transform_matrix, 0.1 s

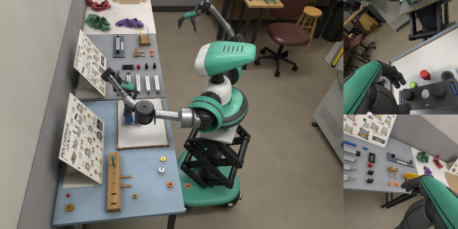R 404 -459 329, 0 1 -100, 100 0 0, 96, tips 15 -12 123, 21 106 124, 4 106 125, -13 107 122, -28 104 102. L 539 123 121, 0 0 -100, 73 68 0, 35, tips 15 -22 124, 24 -72 125, 7 -72 125, -10 -40 66, -21 -39 59. Base. Camera -90 1157 1286, 22 -64 -73, -92 -38 6
right matrix: -0.001 1.000 -0.004 0.404 1.000 0.001 0.006 -0.459 0.006 -0.004 -1.000 0.329; gripper: 0.096; thumb: 0.015 -0.012 0.123; index: 0.021 0.106 0.124; middle: 0.004 0.106 0.125; ring: -0.013 0.107 0.122; little: -0.028 0.104 0.102
left matrix: -0.678 0.735 0.002 0.539 0.735 0.678 0.000 0.123 -0.002 0.001 -1.000 0.121; gripper: 0.035; thumb: 0.015 -0.022 0.124; index: 0.024 -0.072 0.125; middle: 0.007 -0.072 0.125; ring: -0.010 -0.040 0.066; little: -0.021 -0.039 0.059
base: 0.000 0.000 0.000

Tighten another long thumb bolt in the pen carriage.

right matrix: -0.001 1.000 -0.004 0.404 1.000 0.001 0.007 -0.459 0.007 -0.004 -1.000 0.329
left matrix: -0.678 0.735 0.003 0.539 0.735 0.678 -0.001 0.121 -0.002 0.002 -1.000 0.118; ring: -0.010 -0.040 0.065
